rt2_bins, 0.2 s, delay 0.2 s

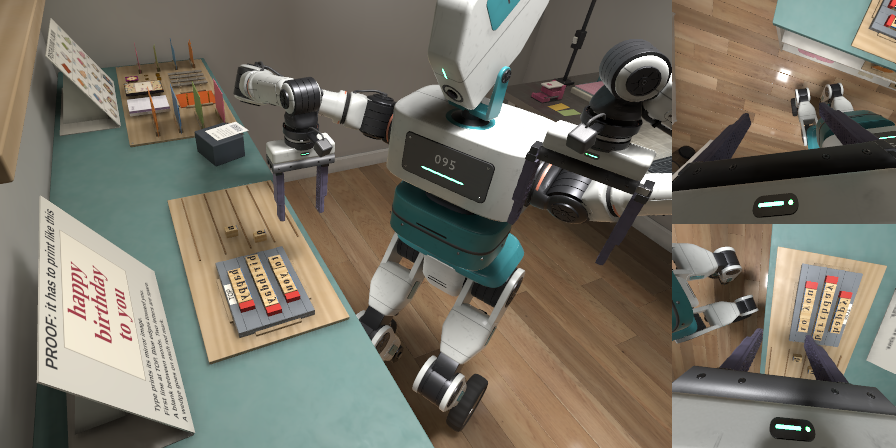R 361 -211 178, 1 0 -100, 90 -44 1, 78. L 280 265 335, 0 0 -100, 0 -100 0, 128. Base. Camera 928 330 779, -61 -48 -63, -64 76 5

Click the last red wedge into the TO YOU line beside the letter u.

0 125 126 131 128 128 128 0 128 128 128 128 128 128 0 128 128 128
